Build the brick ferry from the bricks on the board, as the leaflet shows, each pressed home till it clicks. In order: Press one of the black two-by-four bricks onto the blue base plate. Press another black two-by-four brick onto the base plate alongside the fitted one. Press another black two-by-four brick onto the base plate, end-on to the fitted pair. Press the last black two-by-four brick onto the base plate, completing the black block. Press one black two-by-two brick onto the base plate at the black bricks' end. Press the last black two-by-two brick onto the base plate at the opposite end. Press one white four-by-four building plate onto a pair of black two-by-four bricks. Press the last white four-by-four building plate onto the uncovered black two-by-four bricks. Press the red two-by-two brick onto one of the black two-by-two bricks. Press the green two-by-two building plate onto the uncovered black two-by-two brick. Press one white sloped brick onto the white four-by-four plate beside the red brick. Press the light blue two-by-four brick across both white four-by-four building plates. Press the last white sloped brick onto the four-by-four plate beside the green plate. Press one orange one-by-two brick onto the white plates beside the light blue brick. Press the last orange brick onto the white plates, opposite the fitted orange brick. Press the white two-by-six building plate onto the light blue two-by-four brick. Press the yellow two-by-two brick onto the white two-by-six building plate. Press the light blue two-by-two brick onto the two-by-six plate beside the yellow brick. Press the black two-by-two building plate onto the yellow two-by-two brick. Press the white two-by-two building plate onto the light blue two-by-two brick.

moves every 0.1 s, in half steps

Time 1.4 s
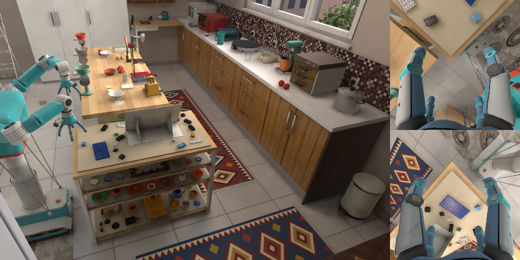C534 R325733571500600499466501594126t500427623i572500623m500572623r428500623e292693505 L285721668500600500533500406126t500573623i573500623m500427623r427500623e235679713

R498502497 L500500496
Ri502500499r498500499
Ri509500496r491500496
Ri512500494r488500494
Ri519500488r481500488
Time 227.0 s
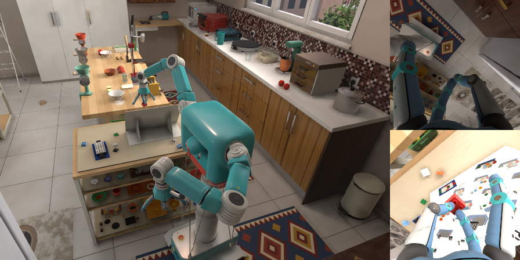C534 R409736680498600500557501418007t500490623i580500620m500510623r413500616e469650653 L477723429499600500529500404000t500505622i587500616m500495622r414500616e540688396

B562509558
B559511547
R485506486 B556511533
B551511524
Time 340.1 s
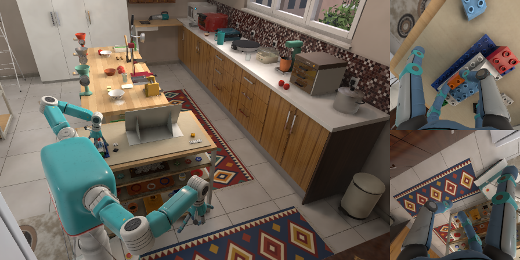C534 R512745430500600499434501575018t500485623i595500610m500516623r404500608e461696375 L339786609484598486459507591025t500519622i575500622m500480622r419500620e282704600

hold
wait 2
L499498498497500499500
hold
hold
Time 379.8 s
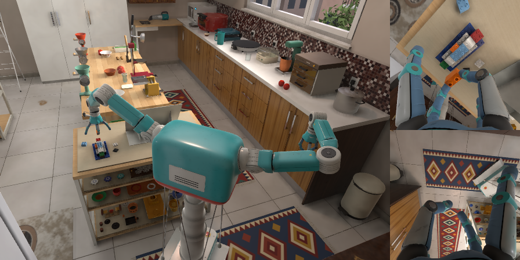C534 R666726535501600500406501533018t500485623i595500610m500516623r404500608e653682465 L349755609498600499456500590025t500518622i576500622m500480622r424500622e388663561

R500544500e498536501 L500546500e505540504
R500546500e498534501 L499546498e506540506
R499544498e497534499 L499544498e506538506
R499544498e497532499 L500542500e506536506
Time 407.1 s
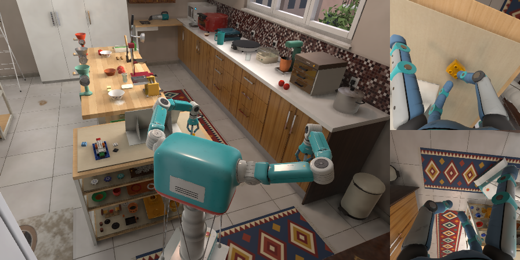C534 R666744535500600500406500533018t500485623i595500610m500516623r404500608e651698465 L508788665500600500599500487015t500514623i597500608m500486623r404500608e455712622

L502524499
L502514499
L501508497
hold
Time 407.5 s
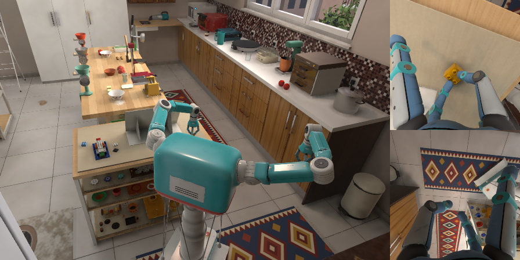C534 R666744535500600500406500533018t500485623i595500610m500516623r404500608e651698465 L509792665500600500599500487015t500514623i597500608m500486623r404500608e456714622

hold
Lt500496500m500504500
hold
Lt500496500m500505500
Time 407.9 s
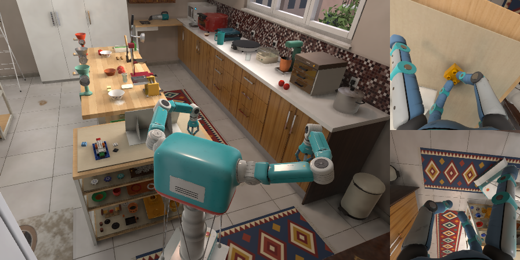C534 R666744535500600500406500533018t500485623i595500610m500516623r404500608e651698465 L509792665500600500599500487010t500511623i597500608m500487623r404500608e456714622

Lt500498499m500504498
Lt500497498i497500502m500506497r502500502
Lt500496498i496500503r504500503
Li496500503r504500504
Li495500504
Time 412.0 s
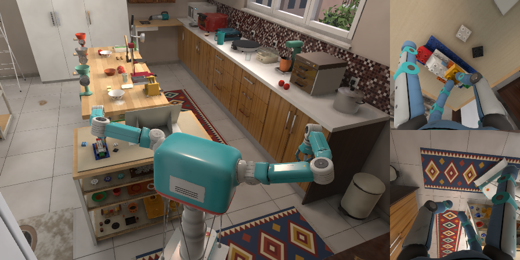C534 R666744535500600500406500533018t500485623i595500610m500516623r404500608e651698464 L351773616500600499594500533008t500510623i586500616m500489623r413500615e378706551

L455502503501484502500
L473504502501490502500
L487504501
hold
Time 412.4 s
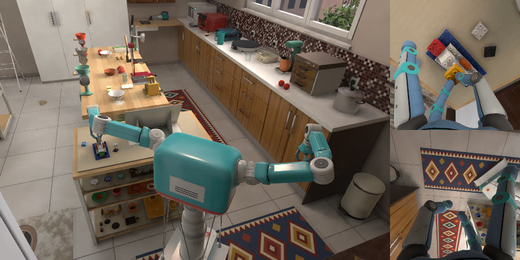C534 R666744535501600500406500533018t500485623i595500610m500516623r404500608e651698464 L344773617499600500591501542008t500510623i586500616m500489623r413500615e378706555

hold
hold
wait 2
L502504499
L502506499
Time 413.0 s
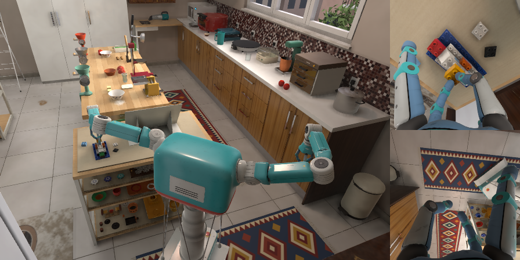C534 R666744535501600500406500533018t500485623i595500610m500516623r404500608e651698464 L344773617499600500591501541008t500510623i586500616m500489623r413500615e378706555

hold
hold
hold
L498502501501502497500
L496502500
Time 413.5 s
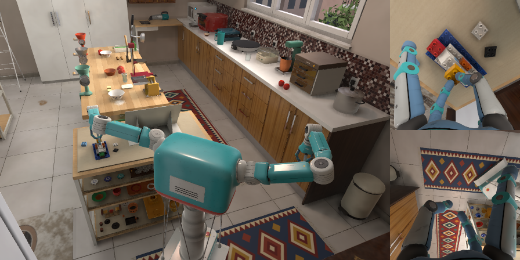C534 R666744535500600500406500533018t500484623i595500610m500516623r404500608e651698465 L344774617500600500591500541008t500510623i586500616m500489623r413500615e378706555

L496510500502502499500
L500516500
L500514500
L500510500
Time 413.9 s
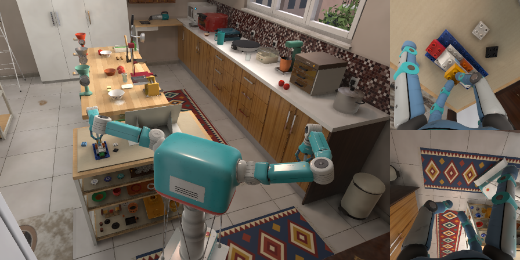C534 R666744535500600500406500533018t500485623i595500610m500516623r404500608e651698465 L344776617500600500592499540008t500510623i586500616m500489623r413500615e378706556

hold
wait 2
L499502498
L499502498500498500500
L499506498
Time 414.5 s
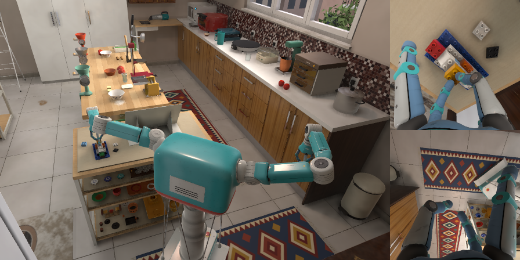C534 R666744535501600500406500533018t500485623i595500610m500516623r404500608e651698464 L344776617500600501591499541008t500510623i586500616m500489623r413500615e378706556

L499508498
L500514500
L499522498
L499524498500500500500
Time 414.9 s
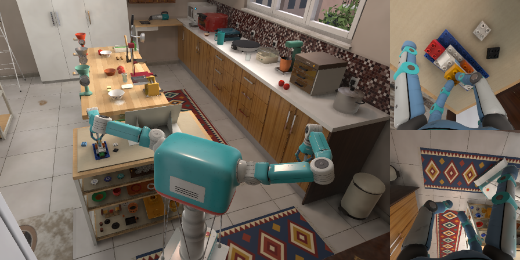C534 R666744535500600500406500533018t500485623i595500610m500516623r404500608e651698464 L344778617500600501591499541008t500510623i586500616m500489623r413500615e378706556

L499524498m500506497r502500501
Lt500496498i499500501m500507497
Li498500501m500508497r503500502
Lt500495498m500509496r504500502
Li498500501r505500503
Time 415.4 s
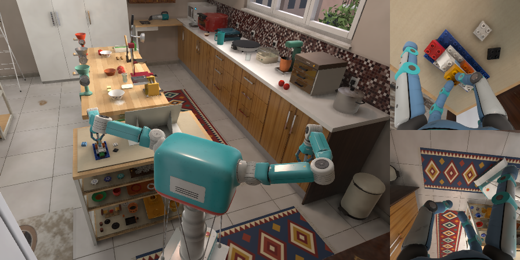C534 R666744535500600500406500533018t500485623i595500610m500516623r404500608e651698464 L344778617500600501591500541008t500509622i584500617m500488622r416500617e378706557

Rm500499500 Li498500501m500509497
R493500511 L497516499t500498499i502500499m500507498r498500499
R486500524 L497510499t500503501i508500494m500501500r491500494
R479500544 L499506498t500506501i511500492m500496501r487500491
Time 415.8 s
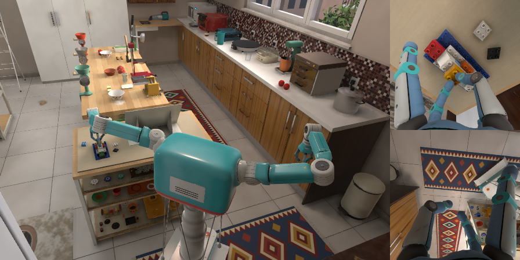C534 R665744537500600500406500533018t500484623i595500610m500516623r404500608e653703467 L344778617500600501591499541008t500510622i586500616m500489622r416500617e378706557

R474500563e536580574 L499500498t500506501i510500492m500495501r488500491
R468502581e525552592 L499492498t500507501m500494501r493500495
R463502591e513522599 L499484498t500504501r496500497
R459500593500500500500e504506599 L499472498t500501500m500499500
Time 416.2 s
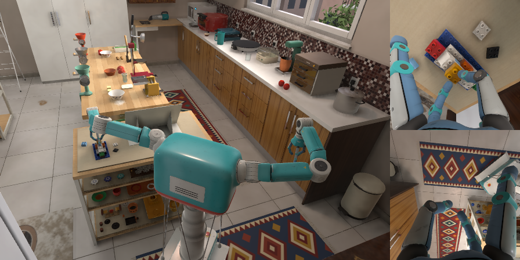C534 R659744554501600500406501533018t500485623i595500610m500515623r404500608e659714485 L344776617500600501591500541020t500517623i595500609m500484623r404500609e378706555

R461500592e497492594 L502456499t500499500e498496489
R466502585501500502500e492484581 L511438498t500496498i499500501m500506497r501500501e499496482
R470508571e488482567 L523426496t500498500i501500500m500502500r501500500e499494475
R478534550e493494539 L546420492t500497499i499500501m500504499e500488468
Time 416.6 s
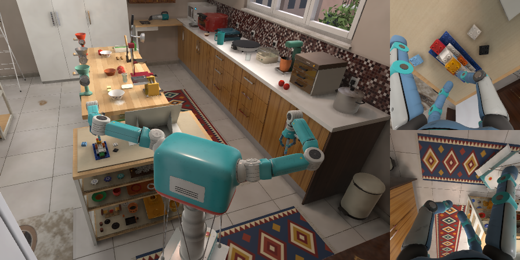C534 R652745572500600500406500533018t500485623i595500610m500515623r404500608e658712503 L346763617500600501591500541015t500514622i596500609m500486622r404500609e378705552

R489560529e498512520 L566422487t500496498i496500504m500506497r503500502e500492461
R495548512 L583442487t500501501i501500500m500499501r498500498
L594466487i501500499r498500498
L598486489t500502502r497500498
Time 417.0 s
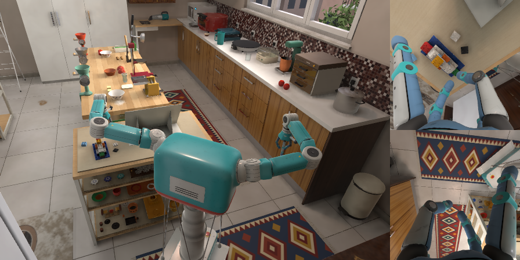C534 R650753576500600500406500533018t500485623i595500610m500515623r404500608e658714506 L363750614499600501591500541013t500514623i595500610m500487622r408500613e378704543

L599496491i502500498e500504479
L598502494r497500497e498506489
L597504497r496500497e499502498
L597502497e499500503
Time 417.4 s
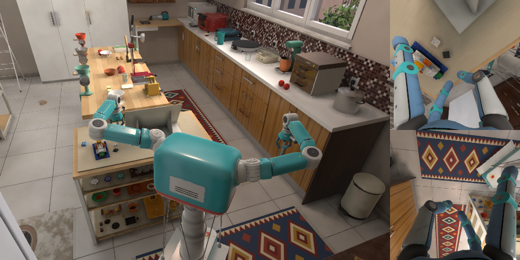C534 R650753576500600500406500533018t500485623i595500610m500515623r404500608e658714506 L385749612500600501591500541015t500514623i595500610m500486623r406500610e378704540

L598500498502502499500e500500516
L598502501
L599502503
L598502505
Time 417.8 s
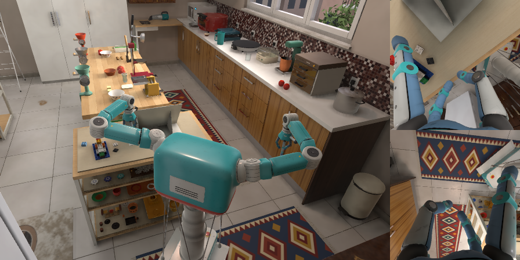C534 R650753576500600500406500533018t500485623i595500610m500515623r404500608e658714506 L406749612500600501592500540015t500514623i595500610m500486623r404500609e378703545

L596502506
L597502508
L598502510
L598502513
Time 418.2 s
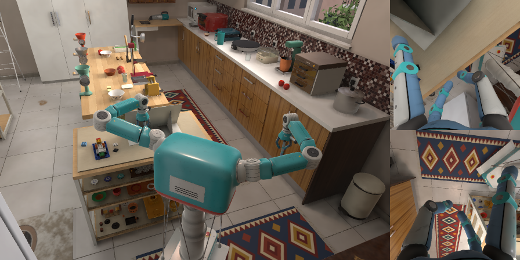C534 R650753576500600500406500533018t500485623i595500610m500515623r404500608e658714506 L427749613500600501592500540015t500514623i595500610m500486623r404500609e380700558

L598502513
L599502514
L597502515
L596502518
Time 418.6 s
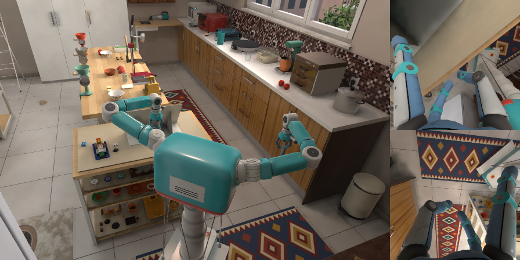C534 R650753576500600500406500533018t500485623i595500610m500515623r404500608e658714506 L449749616500600500592500540015t500514623i595500610m500486623r404500609e388697578

L597500520e557486587
L596500523502502499500
L596500525
L596502525
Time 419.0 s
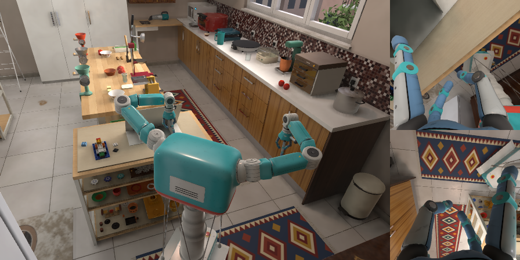C534 R650753576500600500406500533018t500485623i595500610m500515623r404500608e658714506 L470749621500600501592500539015t500514623i595500610m500486623r404500609e402695596

L594502526
L586502524
L573504522
R499502498 L550516515
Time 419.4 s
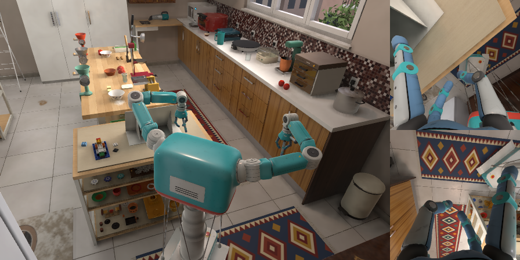C534 R650753576500600500406500533018t500485623i595500610m500515623r404500608e658714506 L488749626500600500592500539015t500514623i595500610m500486623r404500609e418694608

L530526508
L512520505
L503510501
hold
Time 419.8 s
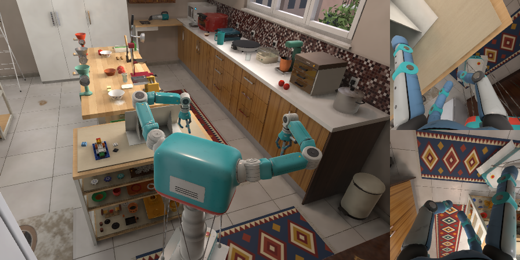C534 R650753576500600500406500533018t500485623i595500610m500515623r404500608e658714506 L493753628500600501592500539015t500514623i595500610m500486623r404500609e422696611

hold
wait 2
L498500497
L498498497
hold
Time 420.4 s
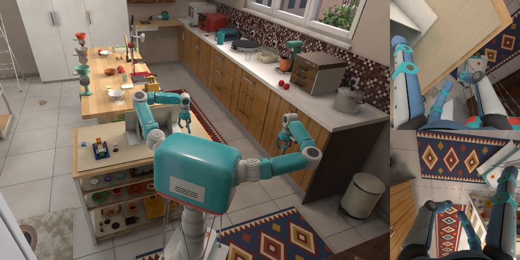C534 R650753576500600500406500533018t500485623i595500610m500515623r404500608e658714506 L492752627500600501592500539015t500514623i595500610m500486623r404500609e422696611

hold
hold
B500500498
B502500491
B504500480
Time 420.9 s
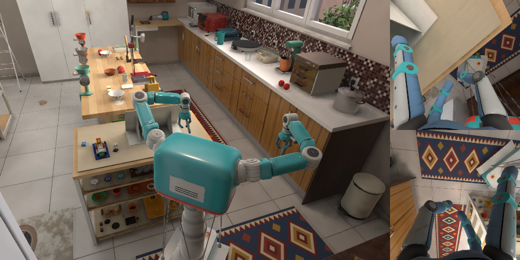C534 R650753576500600500406500533018t500485623i595500610m500515623r404500608e658714505 L493752628500600501592500539015t500514623i595500610m500486623r404500609e423695612

R501502497 B506499469
L502502499 B508498461
R501502497 B511497454
B513495447
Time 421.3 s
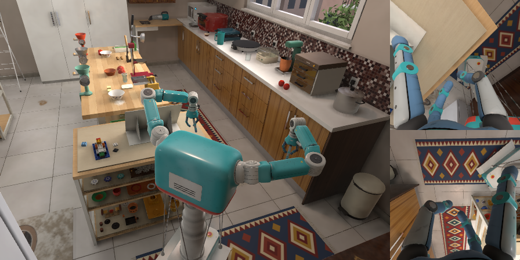C534 R658753562500600500410500544018t500485623i595500610m500515623r404500608e657714492 L508752633500600501596500528015t500514623i595500610m500486623r404500609e437696625

R502502499 L502502499 B514494442
B515492442
B516489443
B516487443
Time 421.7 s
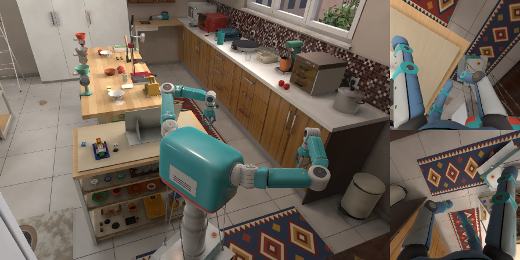C534 R669753535500600500423500563018t500485623i595500610m500515623r404500608e652714467 L539752638500600501600500505015t500514623i595500610m500486623r404500609e467695647

B517484442
B517482443
B516479442
R502502499 L502502499 B515477443
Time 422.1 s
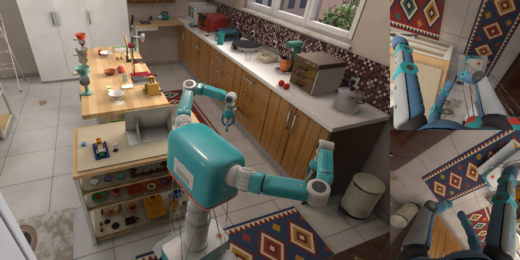C534 R674753506500600500440500580018t500485623i595500610m500515623r404500608e642714443 L572752637500600500598500481015t500514623i595500610m500486623r404500609e505696662

B515474448
B514472452
B512470456
B510467463
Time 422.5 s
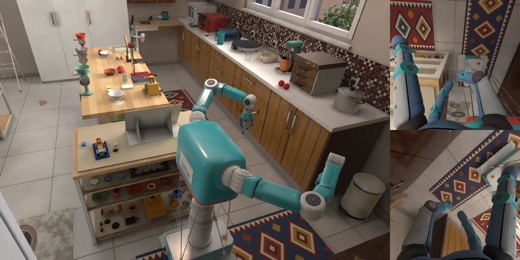C534 R674753480500600500458500591018t500485623i595500610m500515623r404500608e629714426 L602752629500600500592500461015t500514623i595500610m500486623r404500609e541696668

L497502499 B509465472
B507463480
B505461487
B504459496
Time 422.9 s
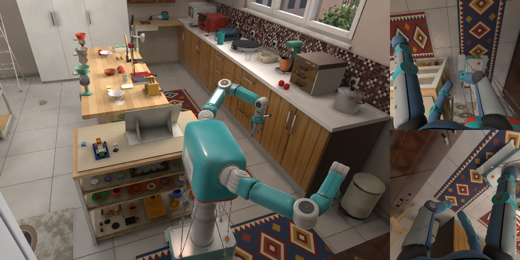C534 R672753466500600500469500595018t500485623i595500610m500515623r404500608e619714418 L617752623500600500587500450015t500514623i595500610m500486623r404500609e562696669

R498500501 B503459501
hold
L500502500
hold
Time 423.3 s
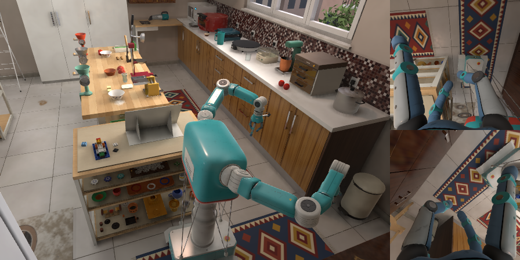C534 R673753470500600500466500594018t500485623i595500610m500515623r404500608e623714420 L615752625500600500588500453015t500514623i595500610m500486623r404500609e558696669

hold
R501504497
hold
hold
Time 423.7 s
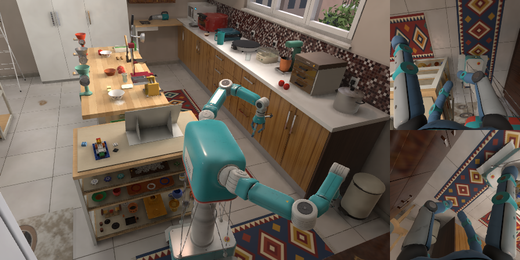C534 R671753465500600500470500595018t500485623i595500610m500515623r404500608e618714417 L618752622500600500586500450015t500514623i595500610m500486623r404500609e562696669

hold
R503504501
hold
B499500498
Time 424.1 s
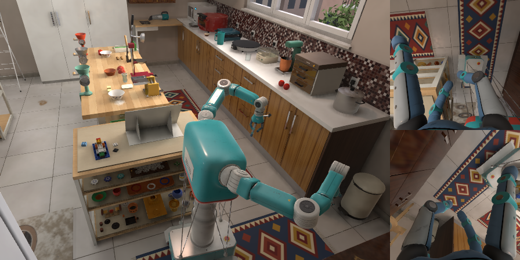C534 R672753468500600500468500595018t500485623i595500610m500515623r404500608e621714419 L615752624501600500587500452015t500514623i595500610m500486623r404500609e559696669

B496500501
B491500513
B483499523
B474501517
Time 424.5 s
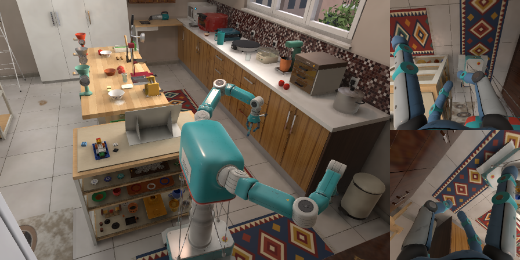C534 R669753471500600500464500593017t500485623i595500610m500515623r404500608e619714420 L608753625500600500589500455015t500514623i595500610m500486623r404500609e549696668

B466502519
B458502528
R498500501 L496500500 B451502538
R497500502 L496500500 B445502545
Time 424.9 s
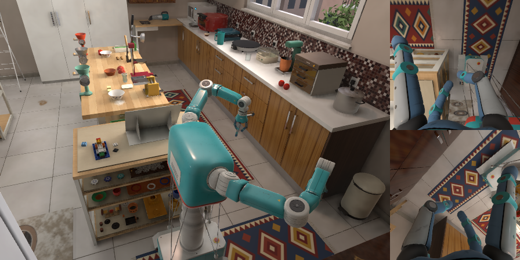C534 R656753474500600500459500591017t500484623i595500610m500515623r404500608e610714420 L584753623500600500592500460015t500514623i595500610m500486623r404500609e524695663

B440503551
B436503557
R497500499 B433502565
L496500500 B430502572
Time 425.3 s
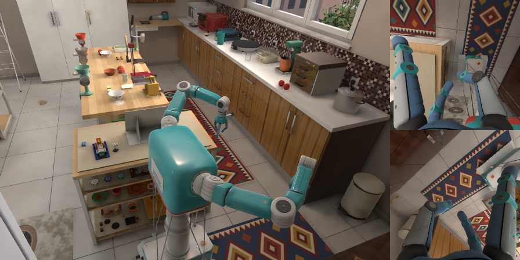C534 R636753478500600500449500586017t500484623i595500610m500515623r404500608e596714419 L549752618500600500595500470015t500514623i595500610m500486623r404500609e484696651

B429502575
B429502578
B430501579
B432502578
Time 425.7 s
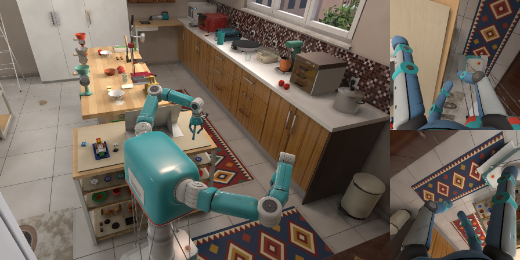C534 R614753483500600500437500578017t500484623i595500610m500515623r404500608e583714419 L506752610500600501599500484015t500514623i595500610m500486623r404500609e438696633

B435502575
B438502573
B443503571
B449504568
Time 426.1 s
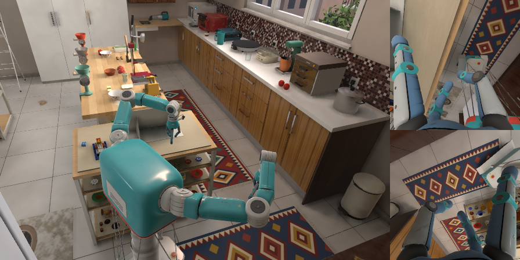C534 R593753485500600500428500569017t500484623i595500610m500515623r404500608e571714418 L471752597501600501600499497015t500514623i595500610m500486623r404500609e400695611

B456504565
L503504501 B463505561
B470506555
B478507548
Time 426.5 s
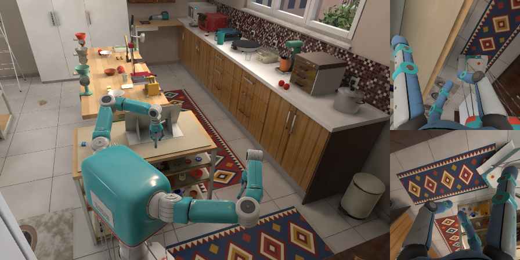C534 R577751486501600500422501563017t500485623i595500610m500515623r404500608e564714416 L446753587501600500600499506015t500514623i595500610m500486623r404500609e379695595

L527496491 B486506546
B494505531
R504502502
L503500498
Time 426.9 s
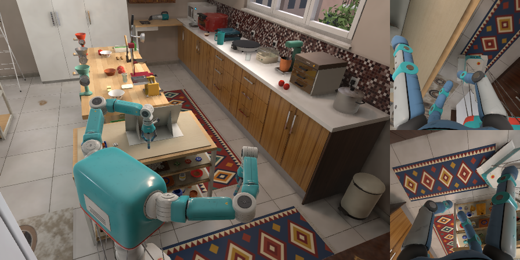C534 R574752493500600500418500558017t500485623i595500610m500515623r404500608e563715423 L437752585501600501599499512015t500514623i595500610m500486623r404500609e368695589

R508506498 L509502499
hold
R502502499
hold
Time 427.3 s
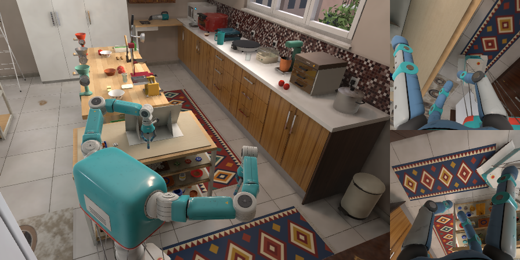C534 R574753493500600500418500557017t500484623i595500610m500515623r404500608e563715423 L436752585500600501599500513015t500514623i595500610m500486623r404500609e368695589

hold
hold
L503502501
B500500500
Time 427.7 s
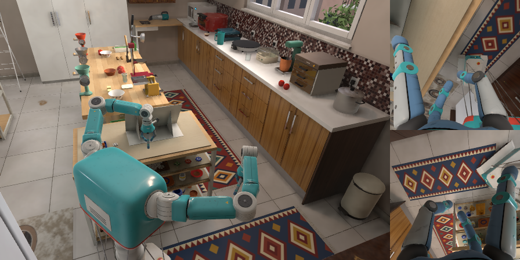C534 R574753494500600500418500557017t500484623i595500610m500515623r404500608e563715423 L436752585500600501599500513015t500514623i595500610m500486623r404500609e368695589

L497502502
L489502504
L471502510
L453502515
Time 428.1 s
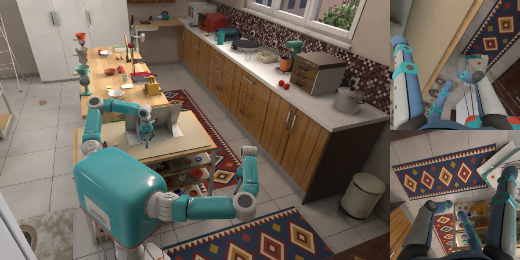C534 R574753494500600500418500557017t500484623i595500610m500515623r404500608e563715423 L433752586500600501599500513015t500514623i595500610m500486623r404500609e364695588

L436500521
L426500524
L422502525500502500500
R504504500 L420502526
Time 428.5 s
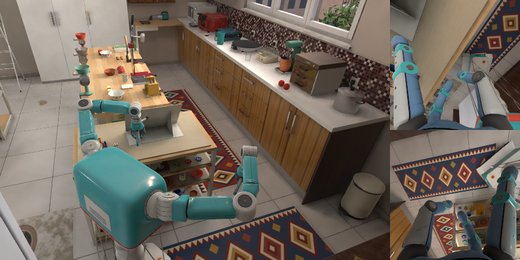C534 R574753494500600500418500557017t500484623i595500610m500515623r404500608e563715423 L417752591501600501599499513015t500514623i595500610m500486623r404500609e348696584

L420502526
L420502526499500503500
L422502525
L422502525
